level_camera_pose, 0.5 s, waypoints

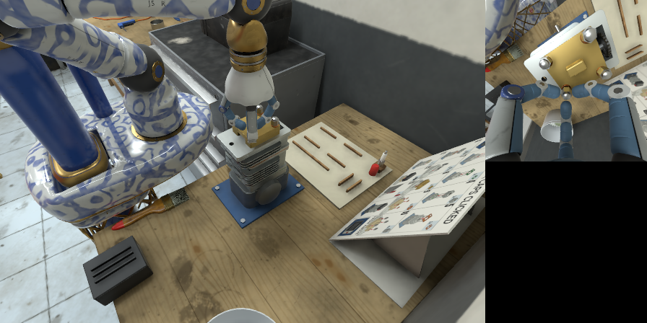R 1 360 419, 0 100 2, 89 1 -45, 21, tips 0 -18 132, 16 9 133, -16 9 133. Base. Camera 622, -3 73 68, 100 4 0
R500590355500600502589501455021t500500500i500500500m500500500 B500500500

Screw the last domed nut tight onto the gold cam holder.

R500590355500600501578499562021 B501500500
